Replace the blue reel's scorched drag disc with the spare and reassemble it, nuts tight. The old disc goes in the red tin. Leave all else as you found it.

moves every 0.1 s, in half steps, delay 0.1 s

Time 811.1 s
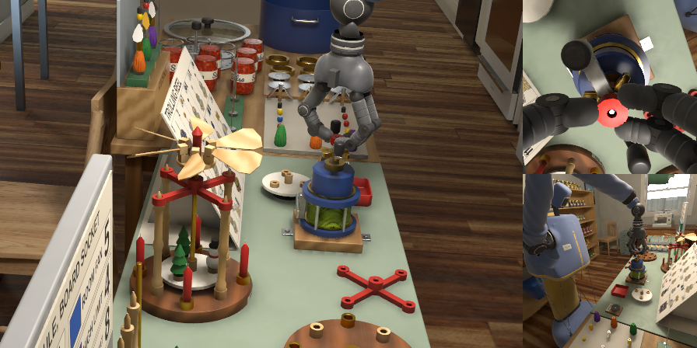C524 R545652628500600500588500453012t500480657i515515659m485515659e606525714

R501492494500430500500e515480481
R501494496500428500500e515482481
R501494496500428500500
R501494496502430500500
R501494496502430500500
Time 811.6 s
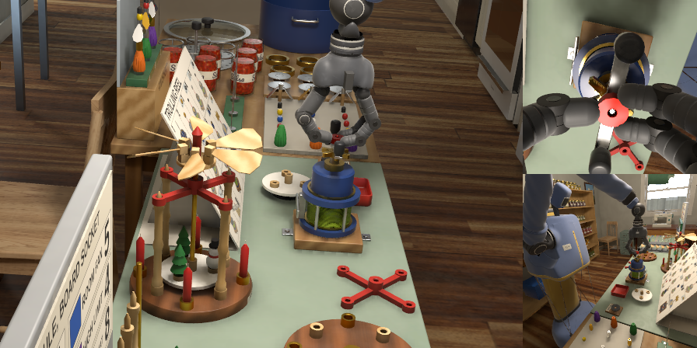C524 R545652628500600500598500519012t500481657i515515659m485515659e610520709

R501494494500432500500e516482479
R501494496500456500500
hold
hold
R500498498500500500500
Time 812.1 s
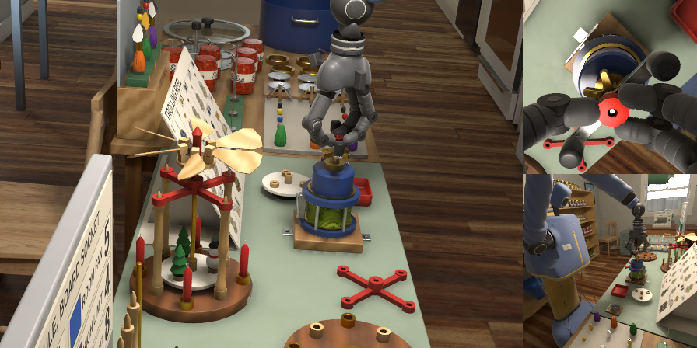C524 R545652628500600501579499561011t500481657i515516659m485515659e614516704

hold
hold
hold
R502498499500500500500
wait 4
R501496496t500510495i500491496m500491496
R501494496t500501500i500499500m500499500
R501492496500502502500t500498500i500501500m500501500
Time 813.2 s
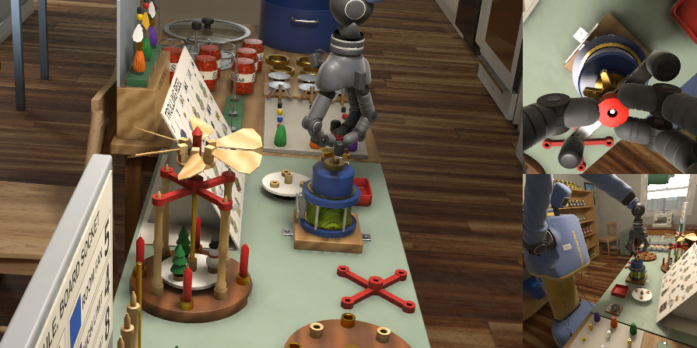C524 R545652628500600501579499561012t500481657i515516659m485515659e614516704

R500494494500504502500t500497499i500502499m500502499
R501494494500516500500t500497499i500503499m500503499
R503494497500528500500t500493500i500507499m500508499
R504494499500534500500t500486502i500517499m500518499
R508496500500536500500t500484510i500528513m500524513
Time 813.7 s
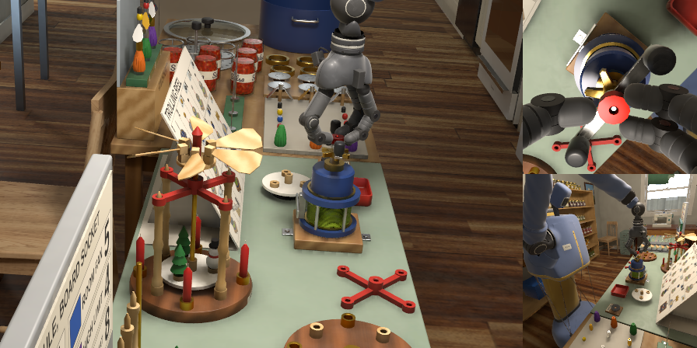C524 R545651627500600500586500551023t500476657i515522660m485520660e613517706

R508496500500536500500t500476519i500525518m500523518
R508498500500536500500t500483515i500514513e492508508
R509500498500536500500i500504506m500507507
R509498496500536500500m500502502
R507496496500534500500
